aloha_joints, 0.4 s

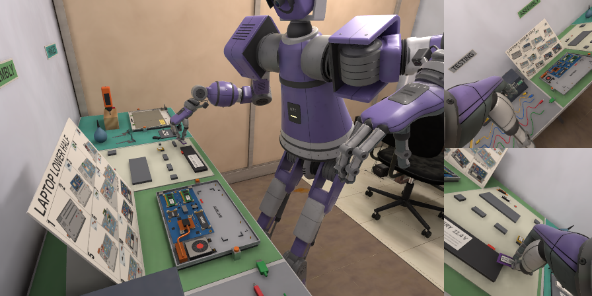R joints -25 24 50 121 55 -60 -13, 225 -480 51, 1 0 -100, 98 -21 0, 0, tips 14 37 125, 17 52 126, 6 44 63, -10 42 56. L joints 86 116 -58 127 113 -55 -14, 324 381 317, 0 0 -100, -90 44 0, 96, tips 15 12 123, 21 -106 124, 4 -106 125, -13 -107 122. Torso joints 476. Base. Camera 750 538 528, -54 -72 -43, -80 60 -1
[1.498, 2.024, -1.015, 2.220, 1.964, -0.963, -0.246, 1.00, 0.015, 0.012, 0.123, 0.021, -0.106, 0.124, 0.004, -0.106, 0.125, -0.013, -0.107, 0.122, -0.443, 0.410, 0.875, 2.112, 0.964, -1.055, -0.227, 0.00, 0.014, 0.037, 0.125, 0.017, 0.052, 0.126, 0.006, 0.044, 0.063, -0.010, 0.042, 0.056, 0.476, 0.000, 0.000, 0.000]

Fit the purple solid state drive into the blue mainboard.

[1.497, 2.023, -1.016, 2.219, 1.964, -0.962, -0.246, 1.00, 0.015, 0.012, 0.123, 0.021, -0.106, 0.124, 0.004, -0.106, 0.125, -0.013, -0.107, 0.122, -0.286, 0.397, 0.652, 2.327, 0.663, -1.223, 0.076, 0.00, 0.016, 0.050, 0.121, 0.019, 0.040, 0.121, 0.006, 0.044, 0.063, -0.010, 0.043, 0.056, 0.476, 0.000, 0.000, 0.000]
